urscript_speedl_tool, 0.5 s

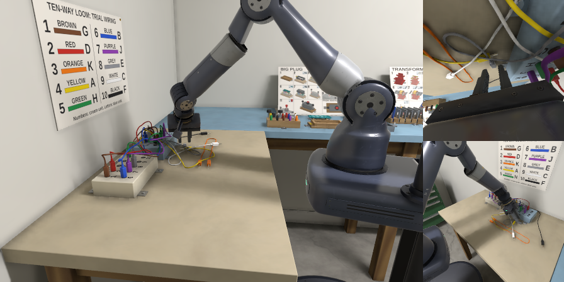R -103 309 948, -7 81 59, -99 1 -13, 24. Base. Camera 349, 0 32 95, 100 1 0

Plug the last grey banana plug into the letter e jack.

speedl(in_tool([0.005, 0.001, 0.040, -0.01, 0.03, -0.01]), a=5)
rq_move(200)
set_base([0.000, 0.000, 0.000])
